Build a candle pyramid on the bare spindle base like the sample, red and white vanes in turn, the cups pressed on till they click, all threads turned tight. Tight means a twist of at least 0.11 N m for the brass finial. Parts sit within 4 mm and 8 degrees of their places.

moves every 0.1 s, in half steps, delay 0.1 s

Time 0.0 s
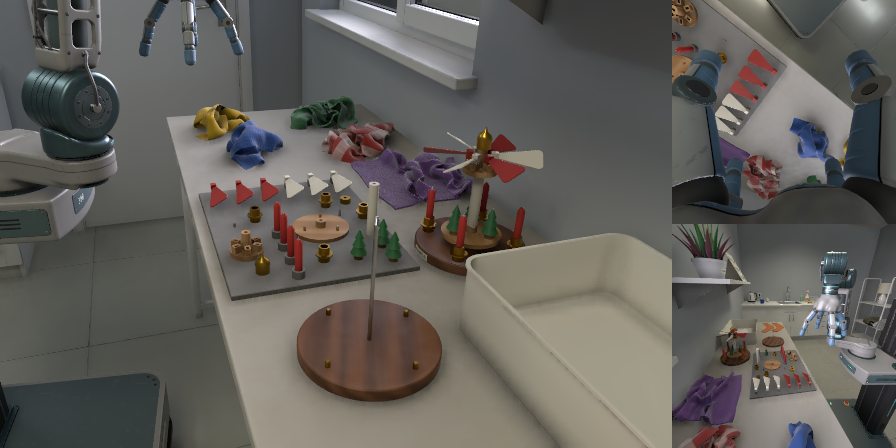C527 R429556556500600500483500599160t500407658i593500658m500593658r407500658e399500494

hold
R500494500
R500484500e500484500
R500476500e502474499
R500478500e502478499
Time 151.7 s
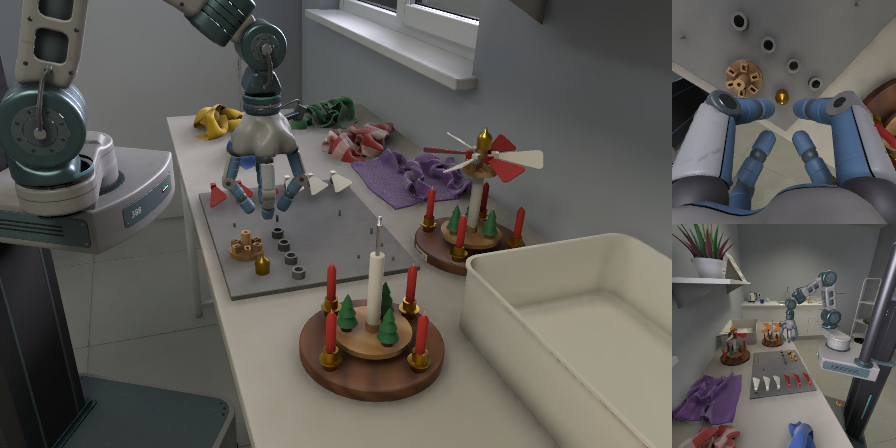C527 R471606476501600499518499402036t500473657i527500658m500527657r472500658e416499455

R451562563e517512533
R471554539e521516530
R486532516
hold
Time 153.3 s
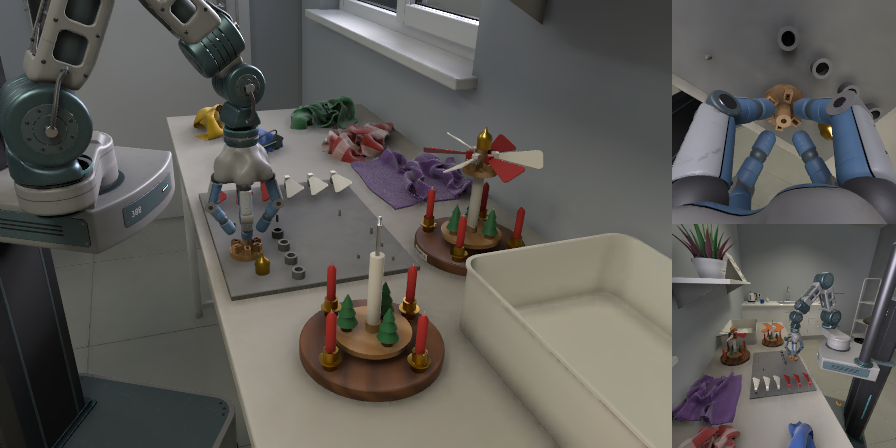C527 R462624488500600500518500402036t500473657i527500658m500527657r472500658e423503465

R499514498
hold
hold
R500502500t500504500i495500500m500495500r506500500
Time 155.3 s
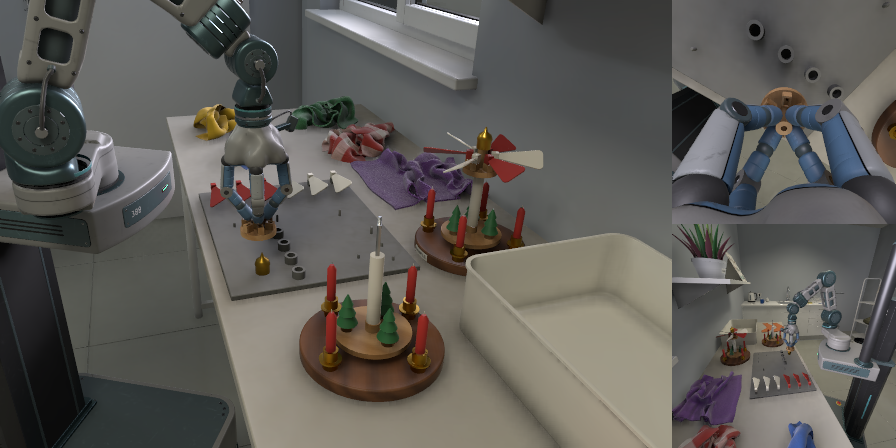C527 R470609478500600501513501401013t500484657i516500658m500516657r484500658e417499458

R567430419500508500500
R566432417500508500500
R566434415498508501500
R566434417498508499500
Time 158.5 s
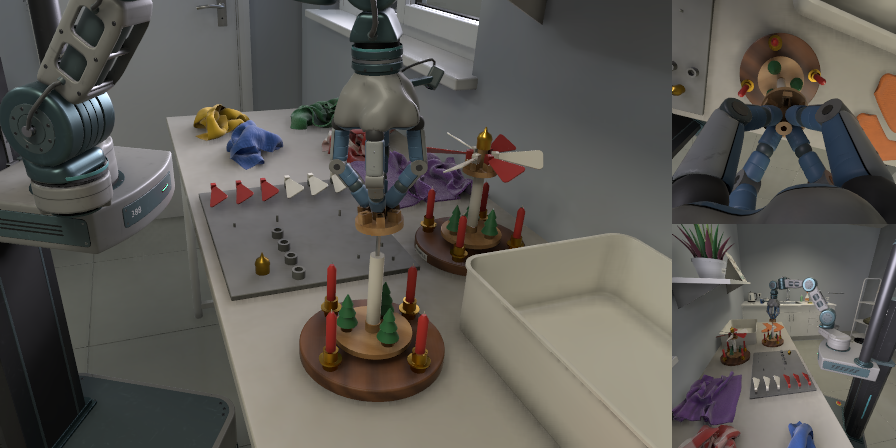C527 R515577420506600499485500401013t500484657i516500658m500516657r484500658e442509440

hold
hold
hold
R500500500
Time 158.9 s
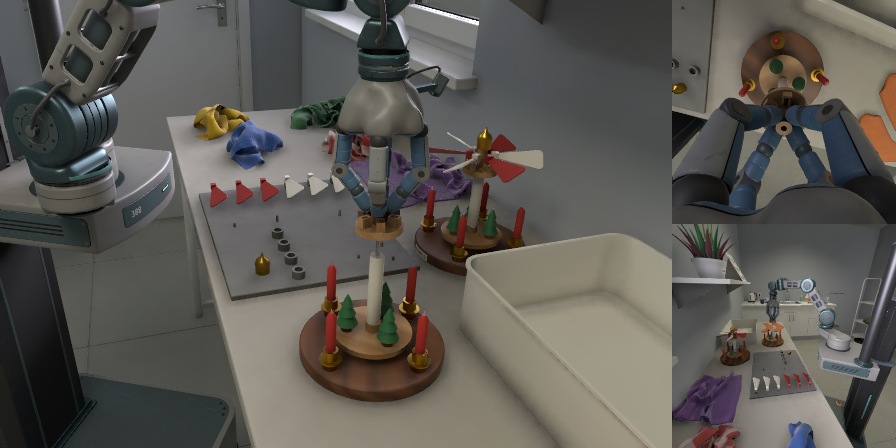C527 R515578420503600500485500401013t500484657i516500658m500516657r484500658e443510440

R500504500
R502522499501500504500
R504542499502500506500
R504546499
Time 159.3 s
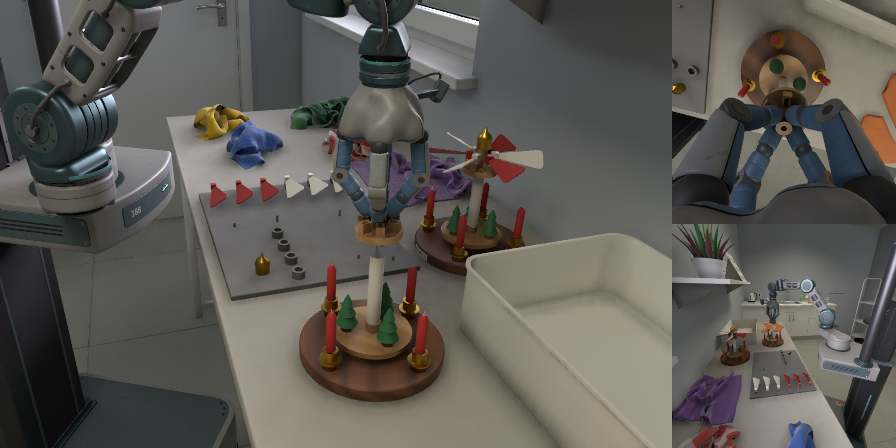C527 R515583420501600500485500401013t500484657i516500658m500516657r484500658e445511439

R502536499
R500520500
R500508500
hold
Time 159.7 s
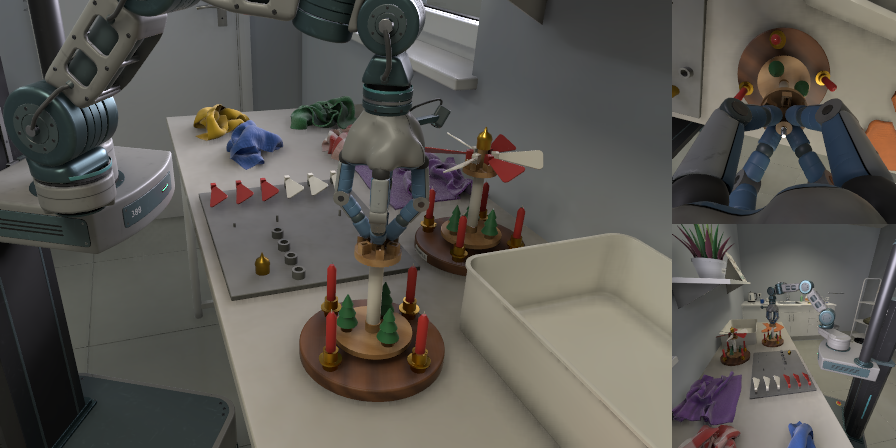C527 R516588420500600500485500401013t500484657i516500658m500516657r484500658e446512439

hold
Rt500506497i490500495m500491495r510500495
R500498500t500502499i497500499m500497499r503500499
Rt500499500i501500500m500501500r499500500
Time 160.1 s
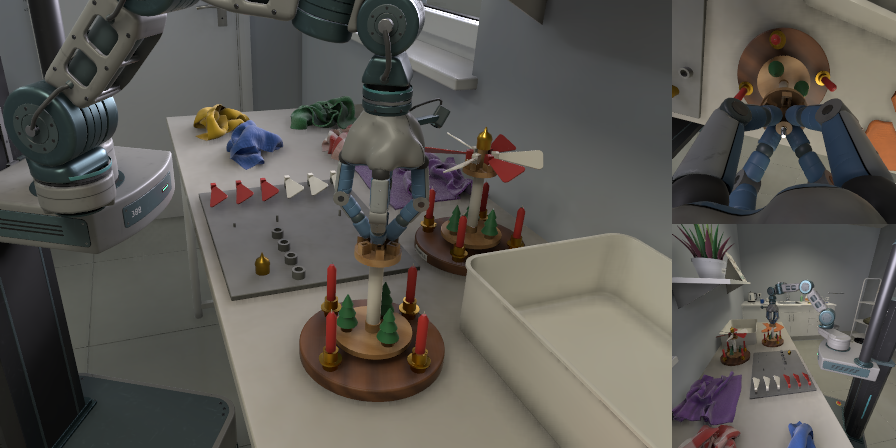C527 R515588420501600500485500401013t500484657i516500658m500516657r484500658e446512439

Rt500497500i503500500m500503500r497500500
Rt500495500i505500500m500505500r495500500
Rt500489500i512500499m500511500r488500499
Rt500492500i509500499m500509500r491500499
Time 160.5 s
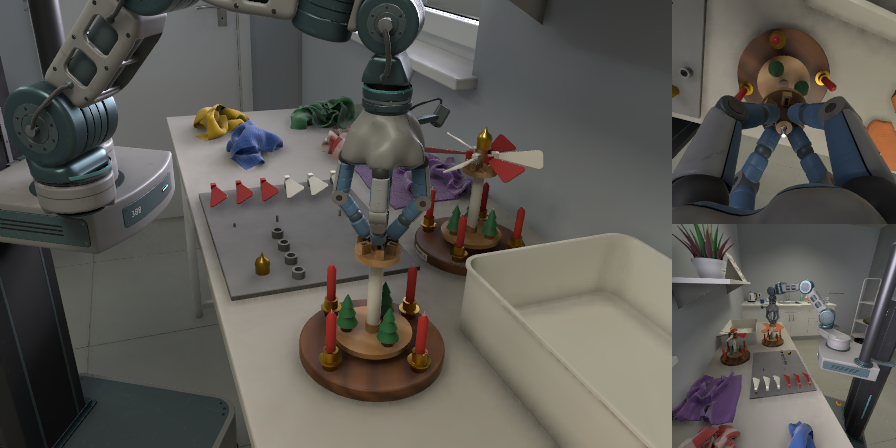C527 R515587420501600500485500401025t500477657i522500658m500522657r478500658e446512439

hold
R500494500t500496500i504500500m500504500r496500500
R498470501500498500500
R495446505500492500500
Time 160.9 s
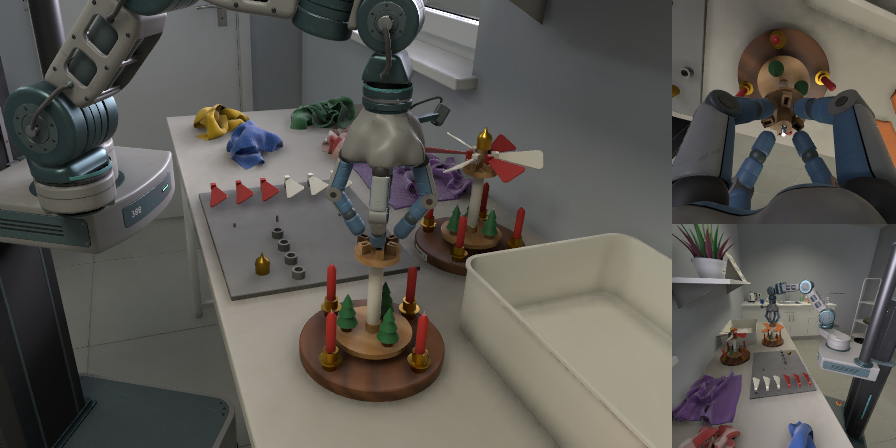C527 R515585420501600500485500401039t500471657i529500657m500529657r471500657e446512439

R484452517501472502500
R473476530501452502500
R463498537500438500500
R459508540500432500500e455488510
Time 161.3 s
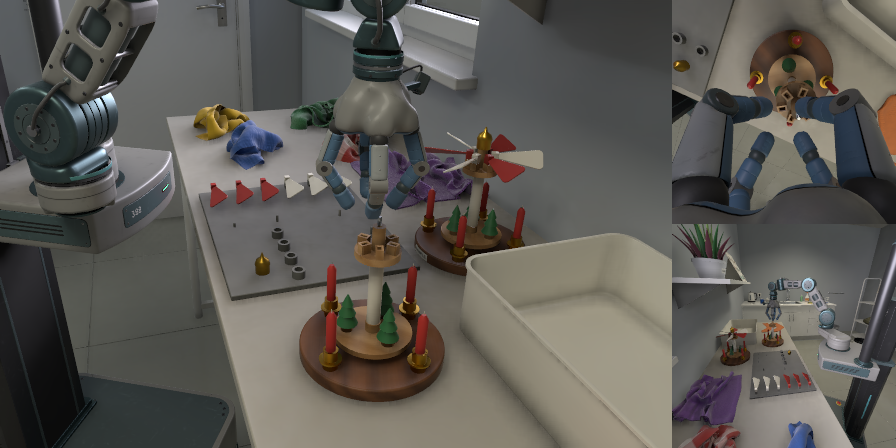C527 R511578425500600501511500401041t500470657i530500657m500530657r470500657e442509441

R459516540500428500500
R463522539501428502500
R466524541501428502500
R468526540500428500500
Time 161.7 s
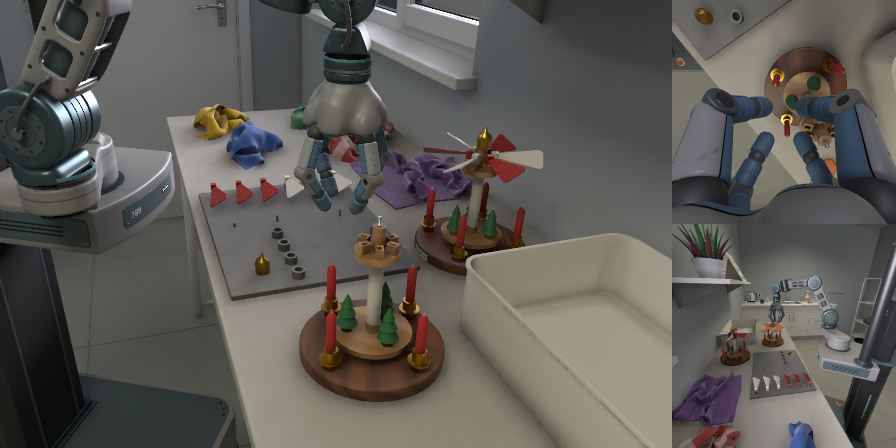C527 R503582433500600500560500420041t500470657i530500657m500530657r470500657e433506444

R467526538500428500500
R466528536500428500500
R469530538501428502500
R468530536501428502500
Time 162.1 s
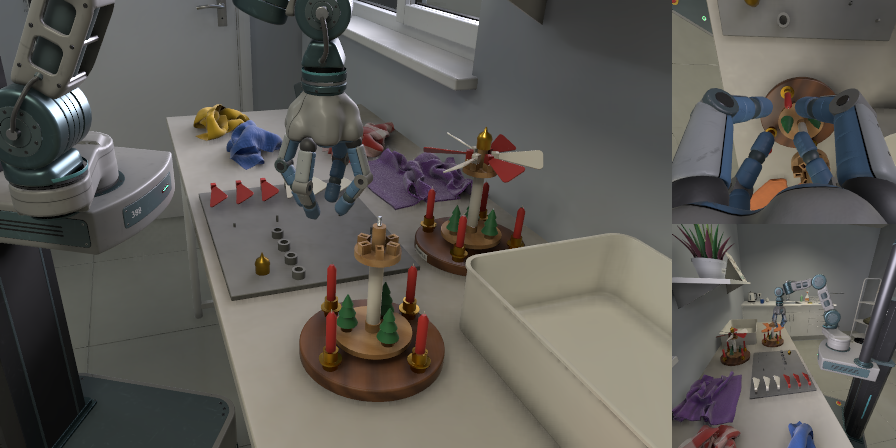C527 R495589443500600500595500469041t500470657i530500657m500530657r470500657e426503447

R470530535500428500500
R468530536502428499500
R469530538502428499500
R471530537500428500500
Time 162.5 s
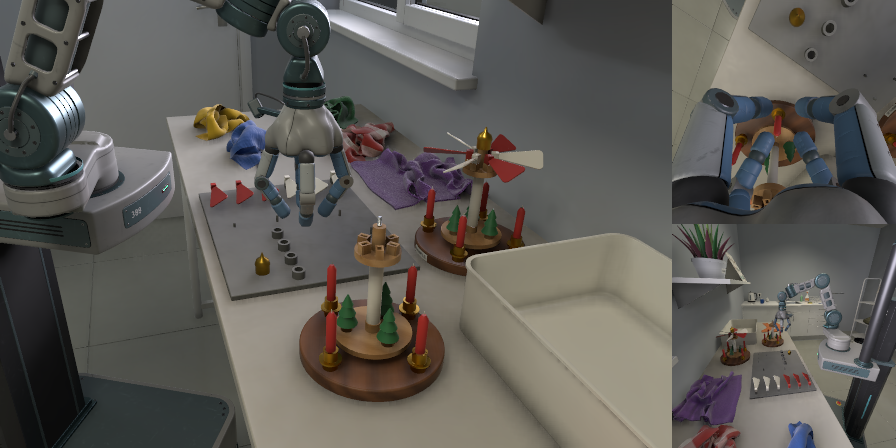C527 R489595450500600500599500517041t500470657i530500657m500530657r470500657e423502448

R470532535500428500500e486502508
R470532535500428500500e486504510
R468532536500430500500e491502511
R469532538500430500500e495498512
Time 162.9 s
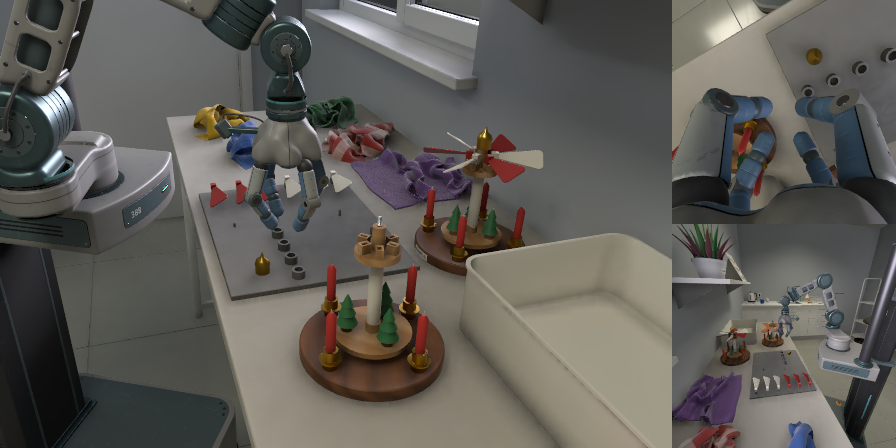C527 R481603458500600500571500570041t500470657i530500657m500530657r470500657e419502451

R469534538500428500500e493500512
R468534536500428500500
R468538536500428500500
R472542535500430500500
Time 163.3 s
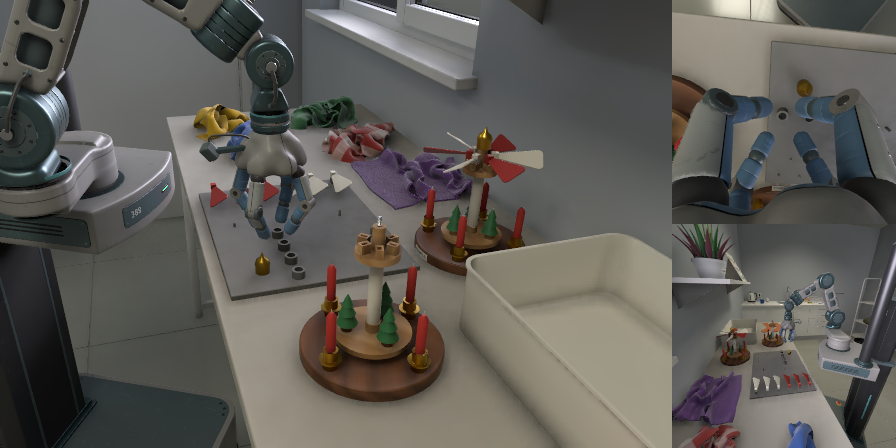C527 R475610465500600500531500595041t500470657i530500657m500530657r470500657e418502453

R475548530501440502500
R482550524500456500500
R491532513500476500500
R497510503
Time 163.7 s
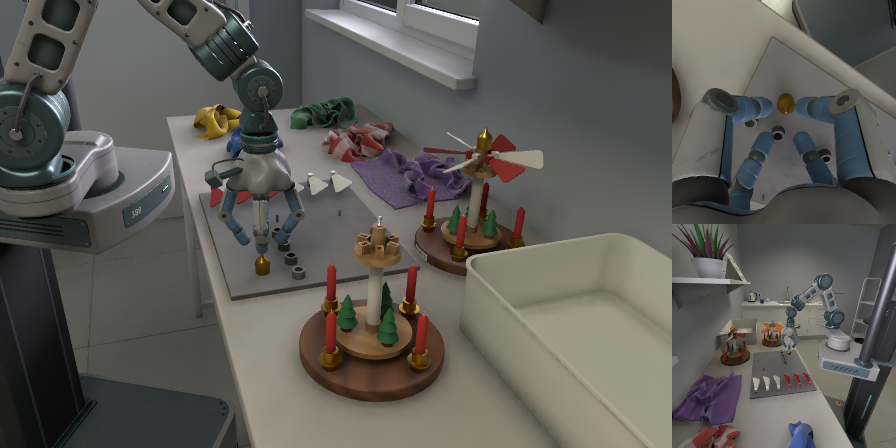C527 R471620471500600500490500600041t500470657i530500657m500530657r470500658e422504457

hold
hold
R500528500500500500500
R498556501
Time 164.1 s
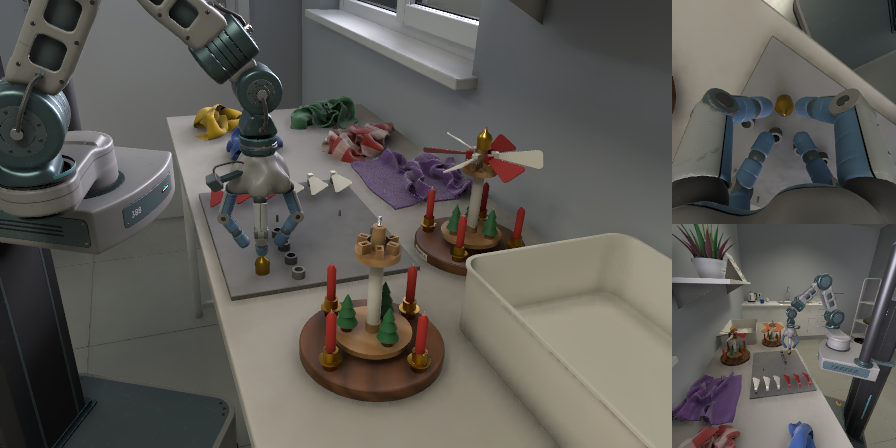C527 R470623471500600500490500600041t500470657i530500657m500530657r470500658e423505457

R500560500
R500546500
R499524498
R499508498
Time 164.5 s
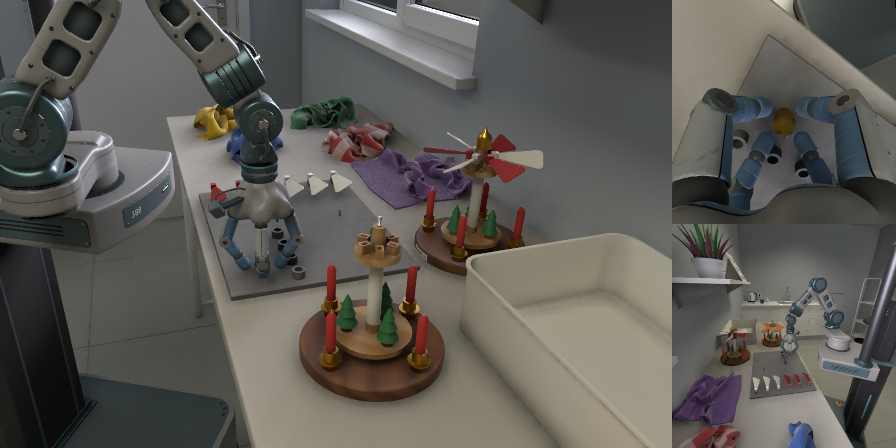C527 R470633471500600500490500599041t500470657i530500657m500530657r470500658e430509459

hold
hold
Rt500505500i495500500m500495500r505500500
R500502500
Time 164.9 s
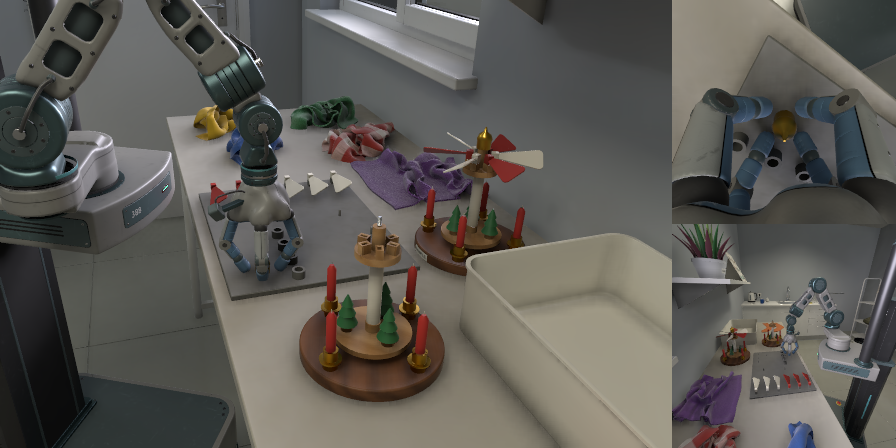C527 R470633471500600500490500599039t500471657i529500657m500529657r471500658e430509459

Rt500505500i495500500m500495500r505500500
Rt500505500i495500500m500495500r505500500
Rt500505500i495500500m500495500r505500500
Rt500505500i495500500m500495500r505500500
